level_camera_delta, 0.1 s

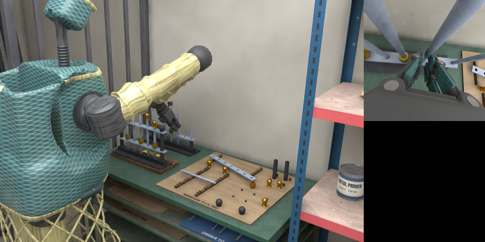R -32 775 2101, 46 79 40, 66 0 -76, 11. Base. Camera 915, 0 33 94, 100 0 0

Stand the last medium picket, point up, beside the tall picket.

R499509499501500500489 B500500500
